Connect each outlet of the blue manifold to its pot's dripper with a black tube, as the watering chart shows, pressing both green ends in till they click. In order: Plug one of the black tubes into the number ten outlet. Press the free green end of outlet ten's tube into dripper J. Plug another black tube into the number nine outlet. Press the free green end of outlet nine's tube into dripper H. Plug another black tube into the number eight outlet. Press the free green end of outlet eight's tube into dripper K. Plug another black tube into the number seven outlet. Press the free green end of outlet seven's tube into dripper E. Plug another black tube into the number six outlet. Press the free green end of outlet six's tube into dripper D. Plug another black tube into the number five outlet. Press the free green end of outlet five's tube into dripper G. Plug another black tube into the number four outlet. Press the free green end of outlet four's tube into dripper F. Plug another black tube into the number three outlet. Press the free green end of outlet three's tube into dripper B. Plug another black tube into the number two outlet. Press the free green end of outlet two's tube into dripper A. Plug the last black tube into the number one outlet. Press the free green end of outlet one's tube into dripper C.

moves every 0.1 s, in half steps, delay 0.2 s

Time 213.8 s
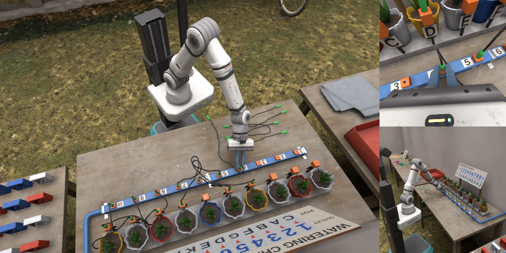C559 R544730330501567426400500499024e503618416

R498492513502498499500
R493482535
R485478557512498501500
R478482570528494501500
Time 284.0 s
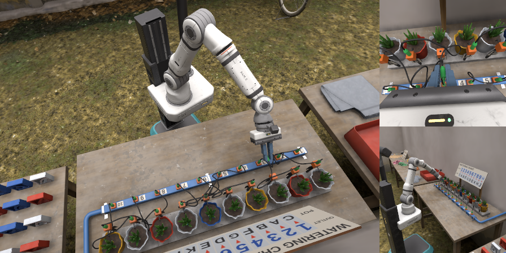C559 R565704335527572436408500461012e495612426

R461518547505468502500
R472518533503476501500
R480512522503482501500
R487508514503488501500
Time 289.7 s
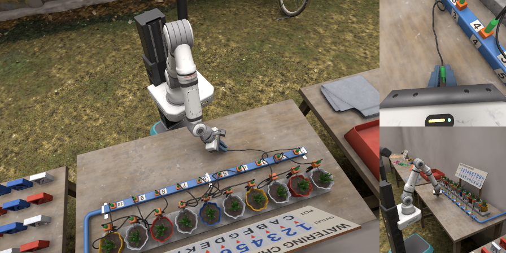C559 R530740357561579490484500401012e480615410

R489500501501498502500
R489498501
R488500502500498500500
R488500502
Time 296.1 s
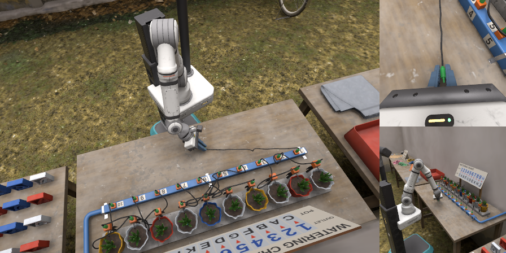C559 R504742359560578486493489401012e468613412

R491502500504502500500
R503500501500500500500
hold
hold
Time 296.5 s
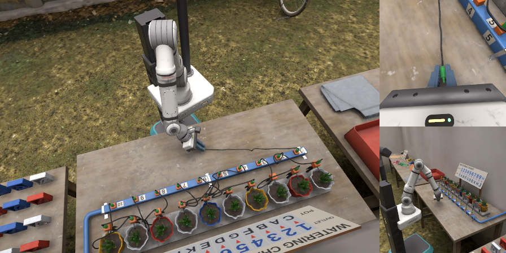C559 R503742359561578488492491401012e467614411

hold
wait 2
R498500501503502501512
hold
hold
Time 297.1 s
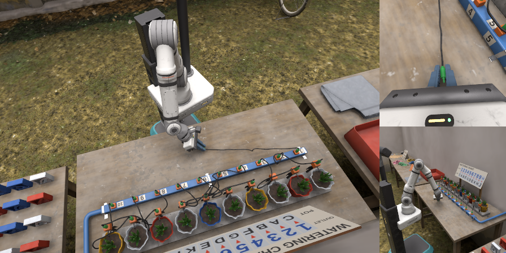C559 R504742359561578488491491401012e468614411

hold
R500494500
R500482500
R500468500
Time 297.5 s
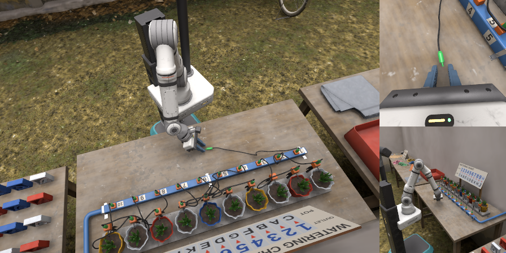C559 R503742359561579488491492401024e468613412

R500456500
R500460500
hold
R502496499
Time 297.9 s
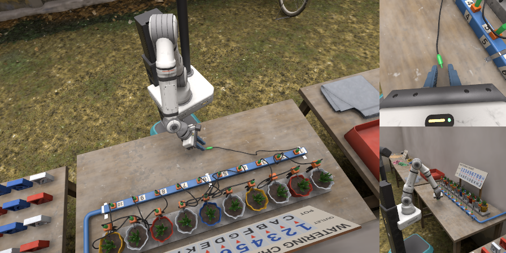C559 R503734359560579488491492401024e468610420

hold
hold
hold
hold
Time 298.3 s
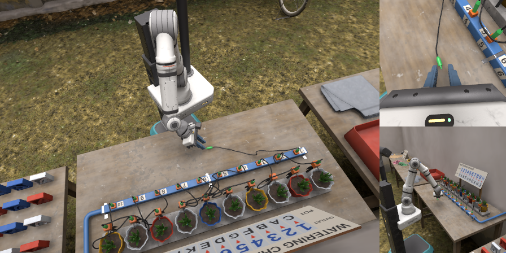C559 R504733359560579488491492401024e468610420

hold
hold
hold
hold
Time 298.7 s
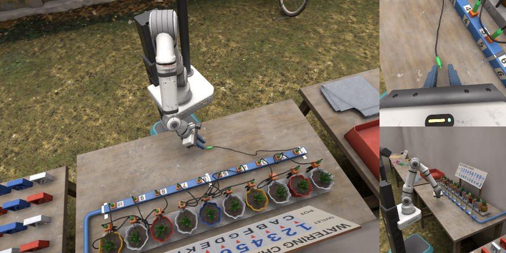C559 R504733359561579488491492401024e468610420

hold
hold
hold
R504498503502498512500
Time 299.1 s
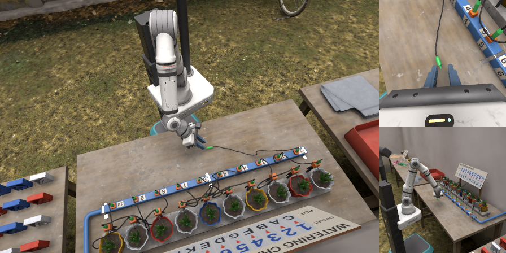C559 R504733359561579488491492401024e468610420

R506498503505496527500
R509498504505496536500
R508498503506496542500
R507498501504496543500
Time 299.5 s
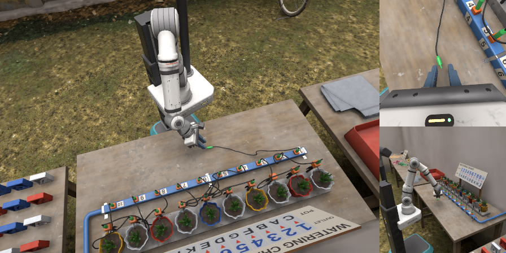C559 R505733360547588491495493400024e471609424

R507498501504496543500
R506500503505496545500
R508500503504494547500
R508500503503494553500
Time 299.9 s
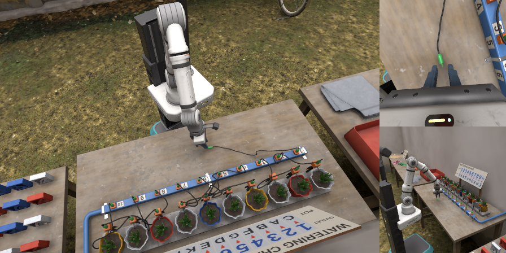C559 R507732360520598495499495400024e476608426

R507502501501494558500
R509504500500492561500
R509504500499490564500
R507506501496490563500
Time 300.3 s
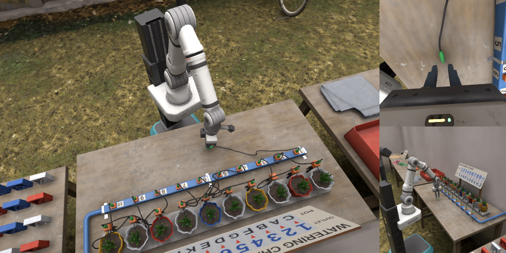C559 R509733361474597496507497400024e488612421

R504508500496492561500
R502508499496492549500
R502508499497494538500
R498504501499496521500
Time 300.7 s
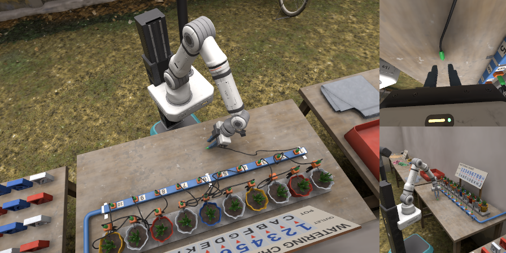C559 R511734361439579491514499401024e505620413

hold
R498498501500500500500
hold
R501504502
